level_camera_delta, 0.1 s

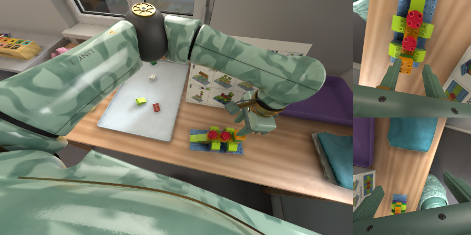R 558 151 72, 0 100 0, 24 0 -97, 110. L 215 369 168, 0 100 0, 10 0 100, 40. Base. Camera 507, 0 87 49, 100 0 0

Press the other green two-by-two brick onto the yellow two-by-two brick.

R500500500500500500500 L459496531500502500501 B500500500
